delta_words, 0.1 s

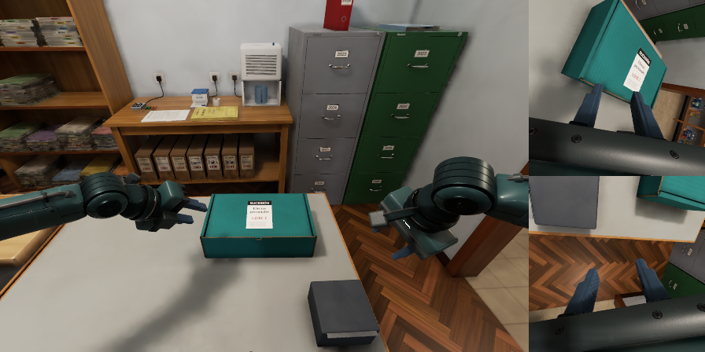R 256 385 309, -2 94 33, -40 -31 86, 50. L -169 400 403, 47 71 51, 75 -64 20, 39. Base. Head -3 36. Camera 596, 0 58 81, 100 0 0

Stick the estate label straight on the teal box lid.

R right 0 tipaway 0 L left 39 up 10 near 19 tipaway 0 open 2 B500500500
